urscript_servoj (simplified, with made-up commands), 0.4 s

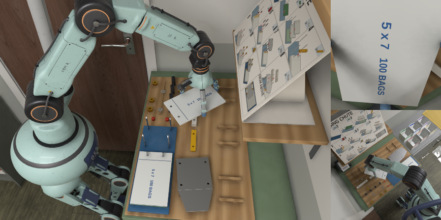R joints -19 26 94 -4 50 -79, 494 170 132, 4 1 -100, -16 99 1, 142, tips 0 -82 146, 70 40 147, -66 37 147. Torso joints 271. Base. Camera 482 -574 932, -12 64 -76, 99 11 -6
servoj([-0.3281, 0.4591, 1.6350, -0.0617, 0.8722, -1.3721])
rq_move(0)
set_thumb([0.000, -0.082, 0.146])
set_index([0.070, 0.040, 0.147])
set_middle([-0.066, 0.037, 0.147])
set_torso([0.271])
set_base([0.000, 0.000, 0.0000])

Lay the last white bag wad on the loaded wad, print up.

servoj([-0.1789, 0.3163, 1.8458, -0.0363, 0.8178, -0.9647])
rq_move(25)
set_thumb([0.001, -0.074, 0.149])
set_index([0.065, 0.033, 0.149])
set_middle([-0.062, 0.033, 0.149])
set_base([0.000, 0.000, -0.0001])
